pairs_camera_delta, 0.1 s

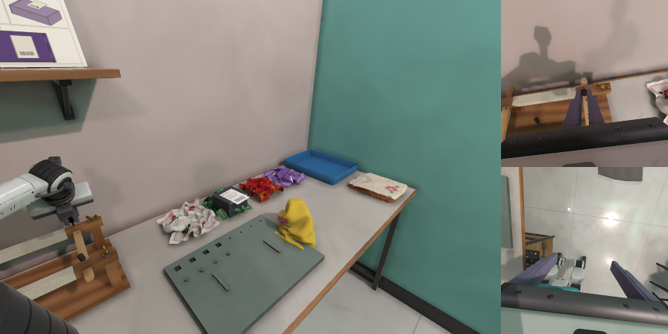R 356 169 106, 0 91 41, 66 31 -69, 128. L -548 161 709, -40 54 74, 76 -27 60, 13. Base. Head 49 24. Camera 614, 0 -91 -41

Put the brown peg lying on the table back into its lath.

R: position x=+0 y=+0 z=+0 | L: position x=-3 y=+1 z=+3 rotation rx=+0.1 ry=-0.3 rz=+0.0 grip=-12 | base forward=+0 left=+0 turn_left=+0.0
